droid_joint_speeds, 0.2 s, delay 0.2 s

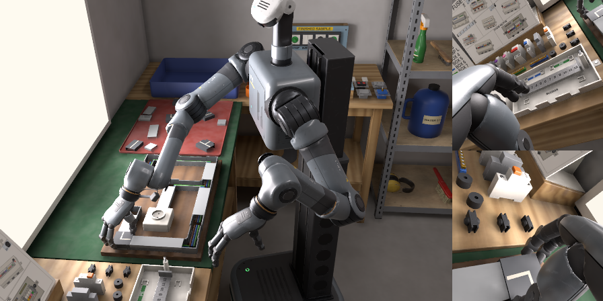R joints 65 1 -75 58 35 -52 52, 614 206 846, -1 1 -100, 87 50 0, 54, tips 16 11 124, 27 81 124, 6 82 124, -14 43 57. L joints -25 29 55 140 65 -99 -9, 298 504 1024, 0 0 -100, -100 0 0, 96, tips 17 13 122, 29 -106 123, 6 -107 125, -18 -107 121. Torso joints 673. Base. Camera 439 1306 1839, -13 -83 -54, -98 17 -4

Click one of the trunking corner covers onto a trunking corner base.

[0.00, 0.00, 0.00, 0.00, 0.00, 0.00, 0.00, 0.40, -0.005, -0.052, 0.000, 0.000, 0.032, 0.001, 0.000, 0.032, 0.001, 0.000, 0.000, 0.000, 0.00, 0.00, 0.00, 0.00, 0.00, 0.00, 0.00, 0.00, 0.000, 0.000, 0.000, 0.000, 0.000, 0.000, 0.000, 0.000, 0.000, 0.000, 0.000, 0.000, 0.000, 0.000, 0.000, 0.00]
